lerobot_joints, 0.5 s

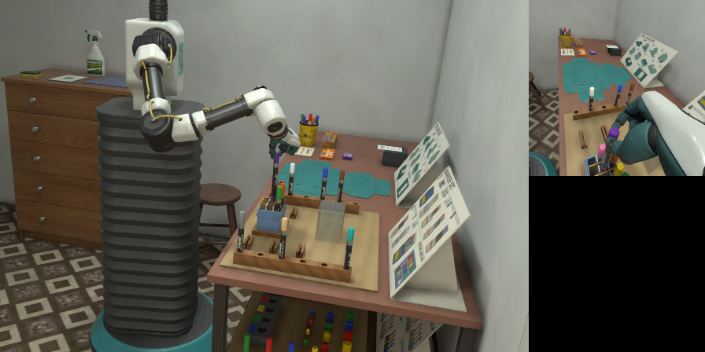R joints 15 51 103 96 -82 -17, 430 -294 264, -21 42 -88, 74 66 13, 3, tips 15 35 124, 16 61 125, 7 45 63, -10 43 56, -22 42 51. Torso joints 455. Base. Camera 411 -1879 731, -1 95 -32, 100 3 7
{"j1.pos": 15.1, "j2.pos": 50.9, "j3.pos": 103.1, "j4.pos": 96.3, "j5.pos": -82.4, "j6.pos": -16.7, "grip.pos": 3, "thumb_x.pos": 15.5, "thumb_y.pos": 34.7, "thumb_z.pos": 124.0, "index_x.pos": 16.2, "index_y.pos": 60.7, "index_z.pos": 124.9, "middle_x.pos": 6.6, "middle_y.pos": 44.5, "middle_z.pos": 62.7, "ring_x.pos": -10.4, "ring_y.pos": 43.2, "ring_z.pos": 55.7, "little_x.pos": -22.1, "little_y.pos": 41.6, "little_z.pos": 50.6, "t1.pos": 454.5, "forward.pos": 0.0, "left.pos": 0.0, "turn_left.pos": 0.0}

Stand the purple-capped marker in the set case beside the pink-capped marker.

{"j1.pos": 14.1, "j2.pos": 50.0, "j3.pos": 102.4, "j4.pos": 95.5, "j5.pos": -81.7, "j6.pos": -18.4, "grip.pos": 0, "thumb_x.pos": 17.3, "thumb_y.pos": 51.3, "thumb_z.pos": 117.9, "index_x.pos": 18.5, "index_y.pos": 44.7, "index_z.pos": 119.1, "middle_x.pos": 6.6, "middle_y.pos": 44.5, "middle_z.pos": 62.6, "ring_x.pos": -10.6, "ring_y.pos": 43.4, "ring_z.pos": 55.6, "little_x.pos": -21.7, "little_y.pos": 41.5, "little_z.pos": 50.6, "t1.pos": 454.5, "forward.pos": 0.0, "left.pos": 0.0, "turn_left.pos": 0.0}
